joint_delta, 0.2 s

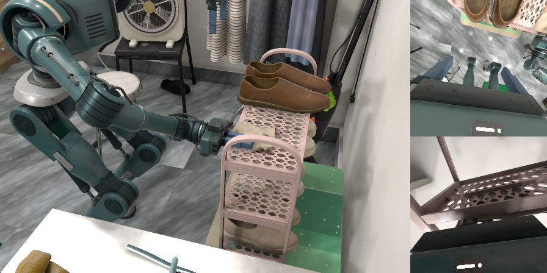R joints 76 33 -122 94 -28 -76 -51, 613 -179 782, 100 -4 0, 4 100 0, 11. L joints 108 34 -87 98 -73 101 -114, 441 127 986, 0 0 -100, 0 -100 0, 110. Torso joints 271. Camera 744 -1042 1452, -23 77 -60, 96 28 0

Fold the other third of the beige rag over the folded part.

R495492502495503497498495 L500499500498500500499500
